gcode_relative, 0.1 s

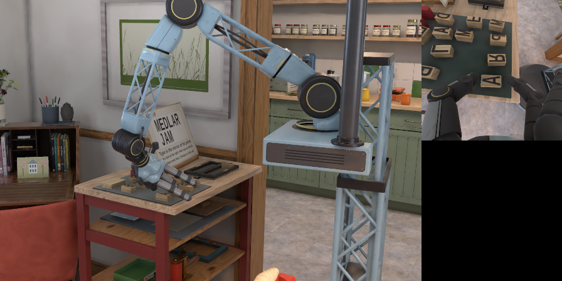R 600 33 47, -9 -69 -72, -99 10 2, 56, tips 0 -40 176, 30 125 157, 0 39 178, -30 124 157. Base. Camera -229 1670 616, 36 -91 -21, -93 -37 1

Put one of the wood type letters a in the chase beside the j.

G91 G1 X0.0 Y-0.2 Z-4.1 A0.0 B0.0 C0.0 S56.6
